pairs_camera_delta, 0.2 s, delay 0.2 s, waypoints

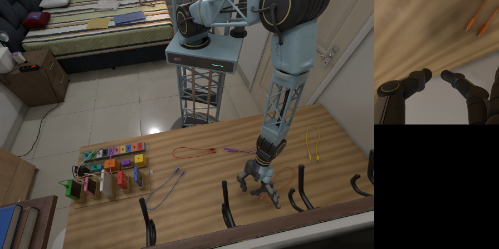R 292 308 840, -13 85 51, 88 33 -33, 16, tips 0 -21 175, 30 119 162, 0 18 177, -30 125 157. Camera 1016, -4 -58 -81

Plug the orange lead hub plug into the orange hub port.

position x=+104 y=+17 z=+10 rotation rx=-9.2 ry=+4.2 rz=+17.1 grip=+2 thumb thumb_x=+0 thumb_y=-1 thumb_z=+0 index index_x=+0 index_y=+4 index_z=-4 middle middle_x=+0 middle_y=+1 middle_z=+0 ring ring_x=+0 ring_y=+0 ring_z=+0
